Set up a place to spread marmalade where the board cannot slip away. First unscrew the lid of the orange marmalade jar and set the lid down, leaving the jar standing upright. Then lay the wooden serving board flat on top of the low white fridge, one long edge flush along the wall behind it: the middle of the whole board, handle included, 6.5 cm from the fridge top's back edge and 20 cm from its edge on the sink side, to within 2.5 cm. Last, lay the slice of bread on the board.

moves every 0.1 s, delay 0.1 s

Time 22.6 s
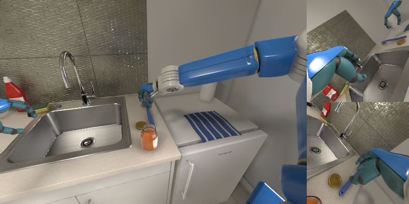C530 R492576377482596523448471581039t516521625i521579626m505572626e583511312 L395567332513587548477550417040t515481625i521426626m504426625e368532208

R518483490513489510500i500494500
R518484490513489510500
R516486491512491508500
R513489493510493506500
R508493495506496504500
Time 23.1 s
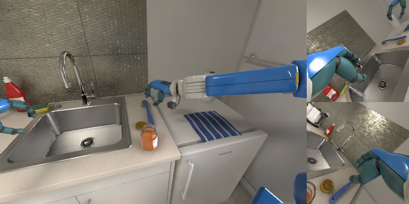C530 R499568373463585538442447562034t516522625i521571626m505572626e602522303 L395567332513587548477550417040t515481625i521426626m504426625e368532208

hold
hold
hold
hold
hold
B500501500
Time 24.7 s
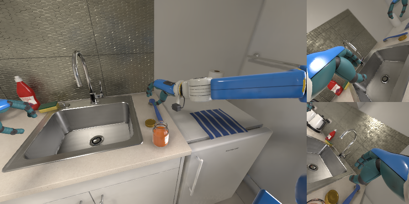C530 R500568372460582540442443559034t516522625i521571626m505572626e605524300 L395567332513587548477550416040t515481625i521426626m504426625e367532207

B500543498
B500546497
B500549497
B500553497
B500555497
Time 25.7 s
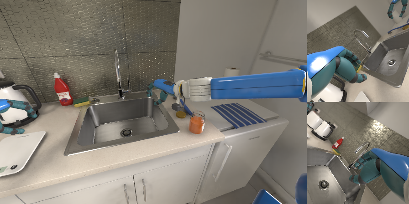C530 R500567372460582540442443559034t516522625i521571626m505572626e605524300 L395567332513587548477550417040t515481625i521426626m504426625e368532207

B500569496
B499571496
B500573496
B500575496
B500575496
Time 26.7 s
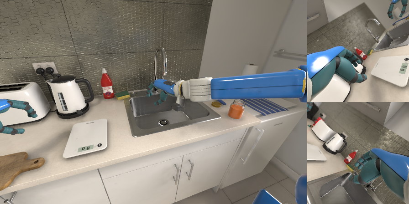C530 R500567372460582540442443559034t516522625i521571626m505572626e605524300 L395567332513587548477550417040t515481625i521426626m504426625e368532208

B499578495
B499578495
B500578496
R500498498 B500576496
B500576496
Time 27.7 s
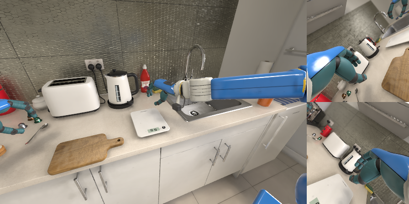C530 R500567372460582540442443559034t516522625i521571626m505572626e606524300 L395567332513587548477550417040t515481625i521426626m504426625e368532208

L501499500 B499566497
B500564496
B500561496
B500559497
B499557497
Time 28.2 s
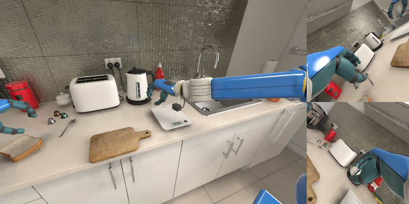C530 R500567372460582540442443558034t516522625i521571626m505572626e606524301 L395568332513586548477550417040t515481625i521426626m504426625e369532208

B499553497
B500550497
B500548498
B500544498
B499540498
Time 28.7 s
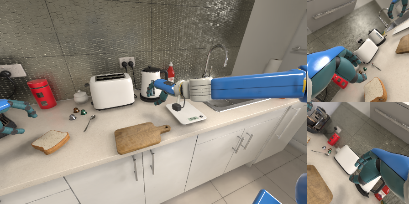C530 R500567372460582540442443558034t516522625i521571626m505572626e606524301 L395568332513586548477550417040t515481625i521426626m504426625e369532208

B500536498
B500533498
B500530498
B499525499
B500522499
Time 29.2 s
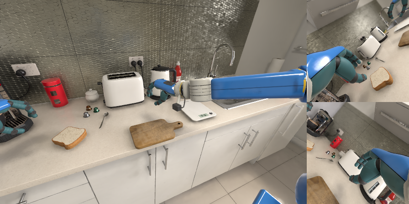C530 R501567372460582540442443559034t516522625i521571626m505572626e606524300 L395568332513586548477550417040t515481625i521426626m504426625e369532208

B500518499
B500514499
B500510500
B500506500
hold
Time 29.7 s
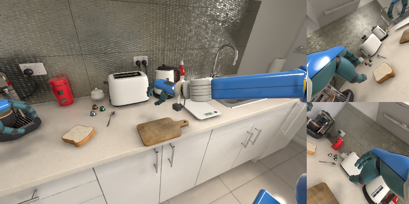C530 R501567372460582540442443559034t516522625i521571626m505572626e607524300 L395568332513586548477550417040t515481625i521426626m504426625e369532208

hold
R493503497500498501500 L503502506499498500500t500497500i500504500m500503500
R480508495501495502500 L502507512498496500500t500487500i500513500m500512500
R465514493502492503500 L500513520497495500500m500512500
R457518492502490503500 L499517525496493501500t500497499i500503499m500502499
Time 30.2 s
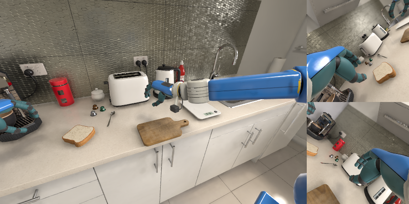C530 R496569372458582539441442557034t516522625i521571626m505572626e604525303 L395569334512587548479549415033t515477625i521430626m504430626e368531211

R453519490502490504500 L500518528496492501500t500496500i500503500m500504500
R454518490502490504500 L501517528496492501500t500498499i500503499m500502499
R454518489503489505500e471528531 L501516527496492500500m500503500
R454518489503489505500 L500516527496492500500t500499500i500501500
R453519489503489504500 L500517527496492500500t500499500i500501500
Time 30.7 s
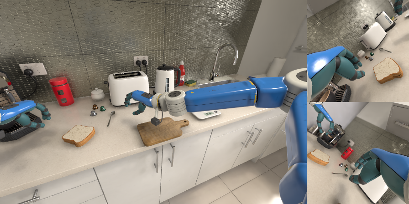C530 R473578367447577534436437544034t516522625i521571626m505571626e592535318 L395578347506591542490542410015t515468624i521439625m504438625e368532226

R453519490502490504500 L500517527496492501500
R453519490502490504500 L500518527496492501500t499500500i501500500
R454519490502490505500 L500517528497492501500i500499500m500501500
R454519489503489504500 L501517528497492501500e510508535
R455518490503489504500 L501517527496492501500
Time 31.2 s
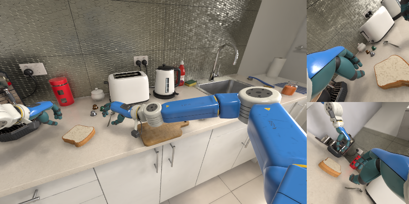C530 R449589362436572526434431529034t516522625i521571626m505571626e576553330 L394588361500593536502536407014t515468624i521439625m504438625e371537243

R461515491502491504500 L501513522497493501500
R471512493501494503500 L500510516498495500500
R485505495501497502500 L500504508499497500500
R495500497 L501500502
hold
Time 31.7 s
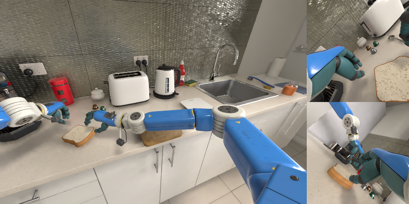C530 R432596358430568519434427518034t516522625i521571626m505571626e563569332 L394595371497595531511531406014t515468624i521439625m504439625e375540254

L502498499
hold
R500501499 L501501499
R498504499 L501504499
R496508499 L501509498
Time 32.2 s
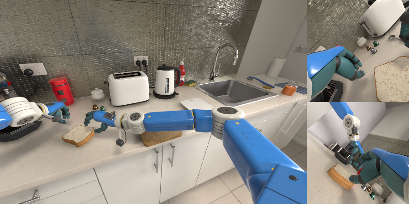C530 R432596359429568519434427518034t516522625i521571626m505571626e563570332 L394595371496595531512531406014t515468624i521439625m504439625e375540255

R495512500 L501514498
R494516500 L501517498
R493517499 L502518498
R493514500 L502516498
R493510500 L504513497
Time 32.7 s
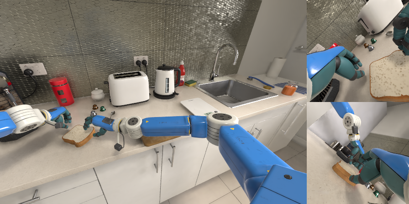C530 R429603359429568519434427518034t516522625i521571626m505571626e559577331 L394603371496595531512531406014t515468624i521439625m504439625e375544255

R493506500 L504508497500500501500
R494502500 L505503497
R495499501
R496498501
R495499501 Lt501500500
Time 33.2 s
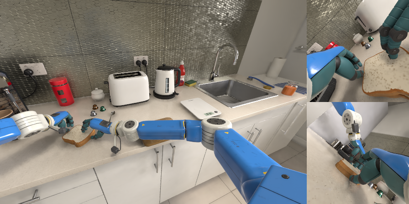C530 R425607359429568519434427518034t516522625i521571626m505571626e555581331 L396607370496595531511531406014t515468624i521439625m504439625e375547256

R493499501
R492499501500499500500
R492498501
R492498502t499500499
R491499501
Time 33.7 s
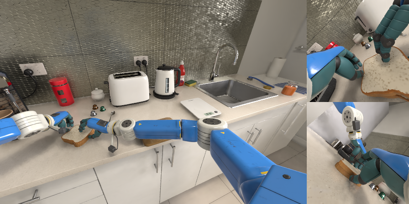C530 R421607360429568519434427518034t516522625i521571626m505571626e552581331 L396607370496595531511531406014t515468624i521439625m504439625e374547256

R491499502t499501499
R491498501
R492498501
R494499501
R497497501t501502500
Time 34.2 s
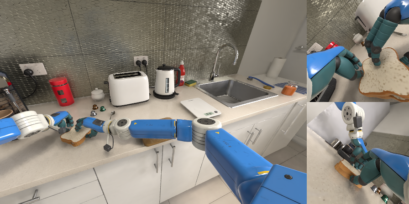C530 R417607361429568518434427518035t514521624i521571626m505571626e547581331 L396607370496595531511531406014t515468624i521439625m504439625e374547256

R499494500
R501493499
hold
hold
Lt501500501
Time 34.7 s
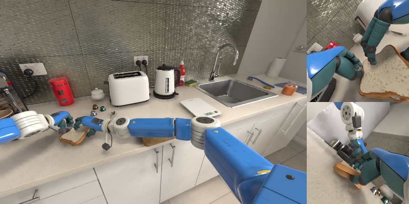C530 R416606362429568519434427518034t515523624i521571626m505571626e546580332 L396607370496595531511531406014t515468624i521439625m504439625e375547256

hold
Rt500501501
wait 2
L501498498
hold
Lt500500499
hold
Rt501500499
Rt500508499i500492499m500493499
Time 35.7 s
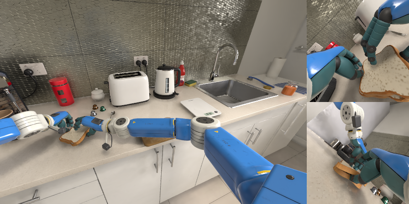C530 R416606362429568519434427518033t515523625i521571626m505571626e546580332 L396607370496595531511531406013t515467624i521439625m504439625e374547255

Rt500513500i500486500m500487500
Rt500512500m499487500 Lt500501500
Rt500502500i500498500m500499500
Rt500503499i500497499m500498499
Ri500497499m500498499
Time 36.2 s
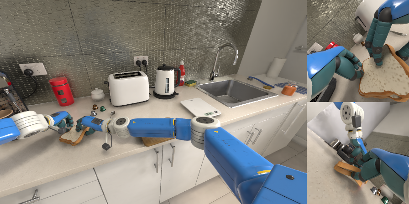C530 R416606362429568519434427518013t515532625i521560626m504561625e546580332 L396607370496595531511531406014t515468624i521439625m504439625e374547255

Rt500504499
Lt501501501
hold
Ri500499500
hold
Lt501500500
R501496499 L501497499
R501492499 L499495500
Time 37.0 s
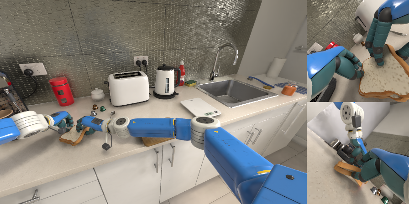C530 R416606362429568519434427518008t515534624i521556625m504558625e546580332 L396607370496595531511531406014t515468625i521439625m504439625e374547255

R502486499 L498492500
R502482499 L497490500e502492501
R502479500 L496488500
R502478499 L495488501t499500499
R503479499e500478504 L496489501
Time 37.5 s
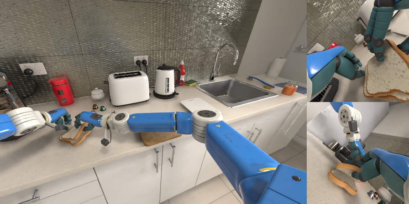C530 R416598362429568519434427518007t515535624i521556625m504558625e547574333 L394603370496595531511531406014t516468625i521439625m504439625e375544255

R503483499 L497492500t499500500
R502488499 L499494500
hold
hold
L501498499
